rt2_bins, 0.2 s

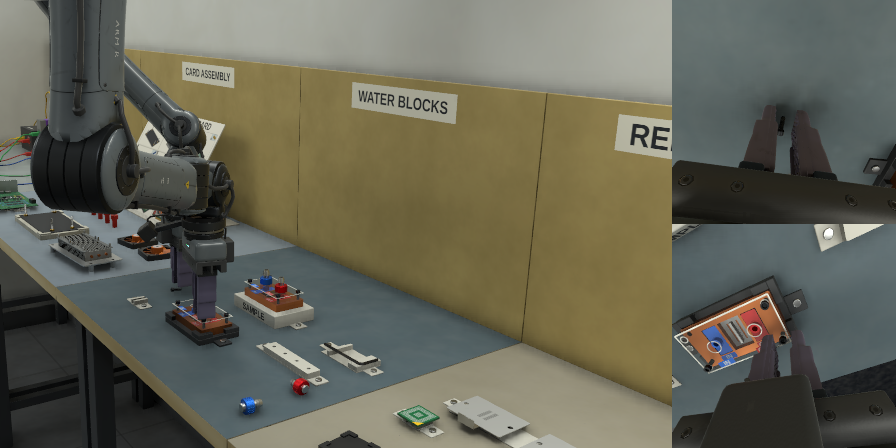R 268 -41 58, -1 0 -100, -23 -97 1, 17. L 349 205 25, 0 0 -100, -7 -100 0, 18. Base. Camera -277 -1084 505, 59 76 -25, 79 -61 3

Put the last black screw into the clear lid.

0 126 126 137 128 128 197 195 129 128 121 128 128 127 254 128 128 128
